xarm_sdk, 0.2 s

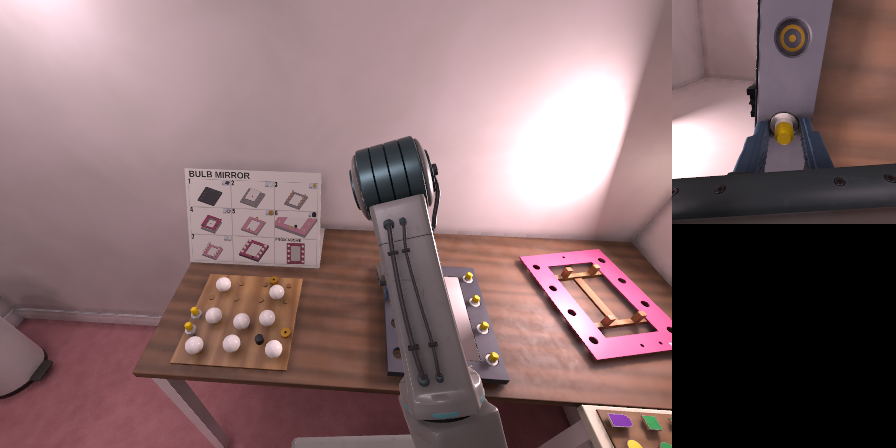R 537 -31 39, 0 0 -100, -8 100 0, 31. Base. Camera 7 148 781, 75 -2 -67, -2 -100 0
arm.set_servo_cartesian([537.4, -30.5, 38.9, -179.8, -0.1, -175.3])
arm.set_gripper_position(237)
base.move(0.0, 0.0, 0.0)

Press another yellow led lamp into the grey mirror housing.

arm.set_servo_cartesian([537.5, -29.5, 42.8, -179.7, 0.0, -175.3])
